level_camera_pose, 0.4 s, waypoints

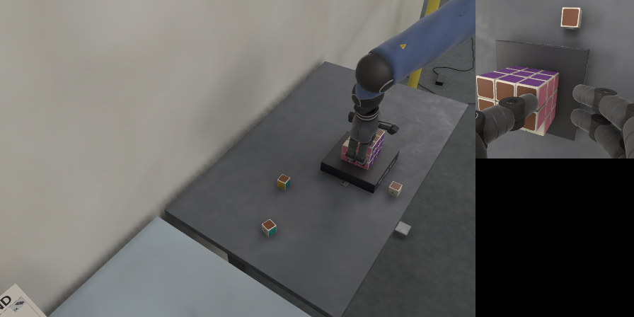R 314 866 903, 15 96 25, -57 29 -77, 38, tips 0 -31 175, 15 30 178, -15 31 178. Base. Camera 1013, -6 70 72, 100 8 0
R578717476515596525443529423038t500500500i500500500m500500500 B500500500

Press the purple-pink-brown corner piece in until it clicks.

R579720476515596524443528423041t500499501
